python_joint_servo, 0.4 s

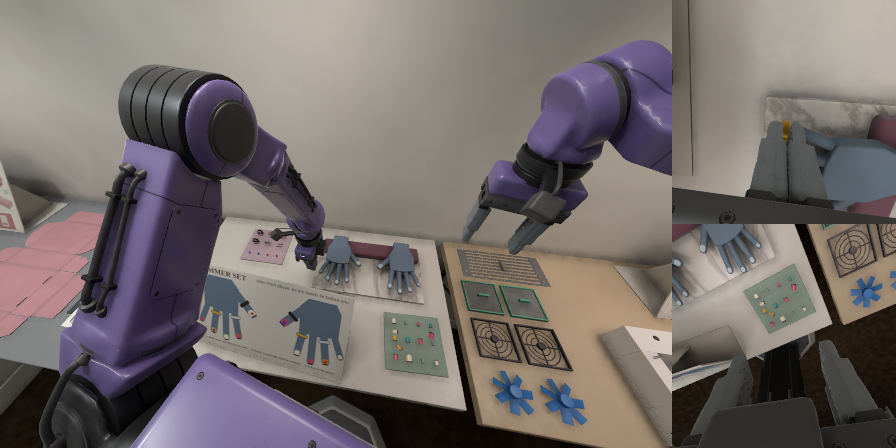R joints 141 32 65 97 96 112 -160, 446 -111 420, -1 0 -100, 0 -100 0, 60. L joints 141 0 -1 115 9 -31 -76, 448 253 117, 0 1 -100, 99 14 0, 5. Torso joints 809. Base. Camera 123 32 706, 63 27 -73, 40 -92 0
right.servo_j([2.465, 0.552, 1.134, 1.692, 1.677, 1.951, -2.797])
right.gripper.move(0.060)
left.servo_j([2.466, -0.005, -0.018, 2.006, 0.158, -0.538, -1.321])
left.gripper.move(0.005)
torso.move(0.809)
base.move(0.000, 0.000, 0.000)

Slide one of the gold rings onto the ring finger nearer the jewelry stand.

right.servo_j([2.464, 0.550, 1.135, 1.691, 1.677, 1.950, -2.796])
left.servo_j([2.443, -0.091, 0.084, 2.067, 0.161, -0.434, -1.278])
left.gripper.move(0.000)
